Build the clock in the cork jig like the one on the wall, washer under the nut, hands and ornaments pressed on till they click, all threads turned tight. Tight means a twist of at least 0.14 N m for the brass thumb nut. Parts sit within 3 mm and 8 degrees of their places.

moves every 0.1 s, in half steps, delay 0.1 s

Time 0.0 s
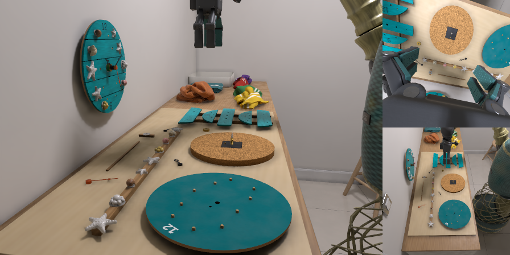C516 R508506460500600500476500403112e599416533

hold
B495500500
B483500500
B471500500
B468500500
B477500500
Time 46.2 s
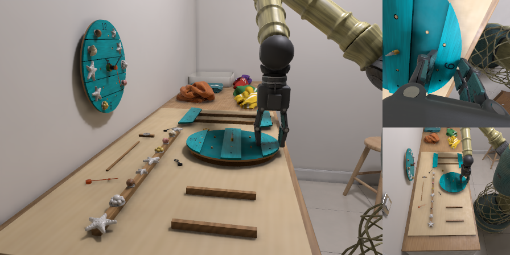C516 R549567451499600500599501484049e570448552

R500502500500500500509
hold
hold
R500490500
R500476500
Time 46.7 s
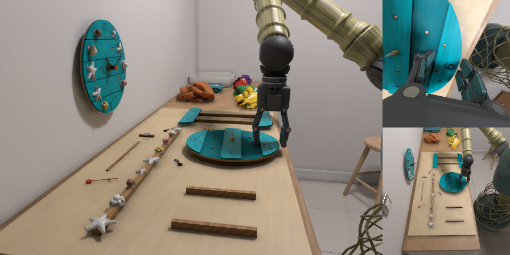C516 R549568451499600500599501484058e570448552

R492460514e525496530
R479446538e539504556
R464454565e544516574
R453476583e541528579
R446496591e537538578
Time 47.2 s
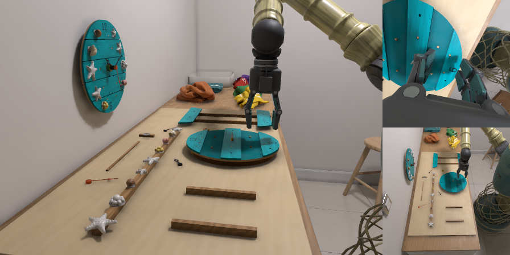C516 R544557461499600500599501484058e578448563

R443500595500502500500e538540574
R443500596e538540568
R443500596e535540561
R445502595e535538555
R445502597502502501500e532538550
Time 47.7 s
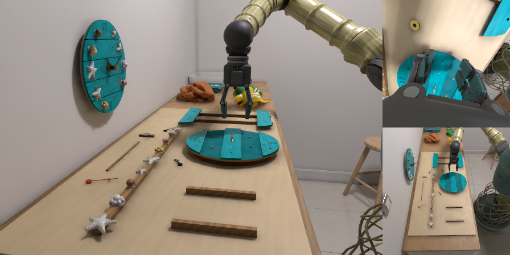C516 R529556487499600499599500483058e588459583

R443502596e529536545
R443502596e527534538
R443502596e524532533
R443500596502502501500e519530528
R443502596e516528525
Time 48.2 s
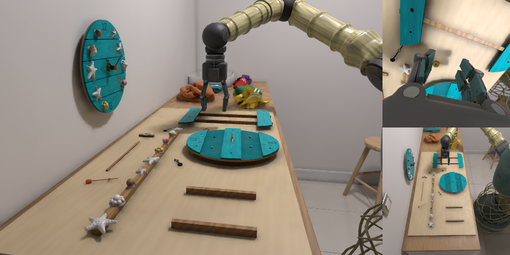C516 R514556513500600499598500482058e596469595

R443502596e513526520
R443502596e508524515
R443504595502502501500e505520512
R453514583e498520508
R465526559e495516505
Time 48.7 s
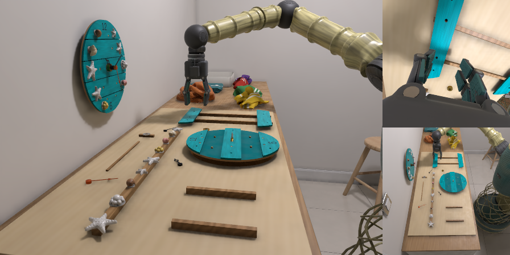C516 R499557539500600499598500481058e600477601

R479530534e493514502
R491520512
R499510502
R501502498
hold
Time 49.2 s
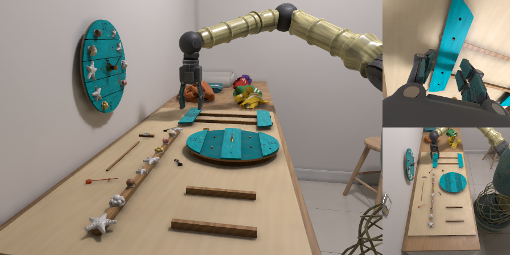C516 R495562545500600500598500481058e599480602

R501500498
hold
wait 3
R501510498
R501520498
R501526498502500499500
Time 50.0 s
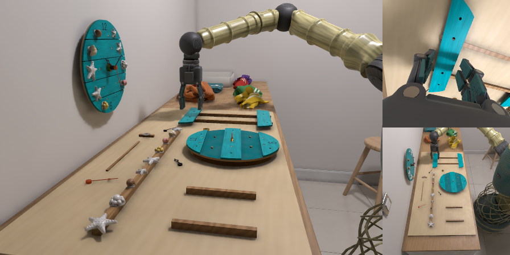C516 R495563545500600500598500481058e599480602

R502526501
R502520499
R501510498
hold
R500500500
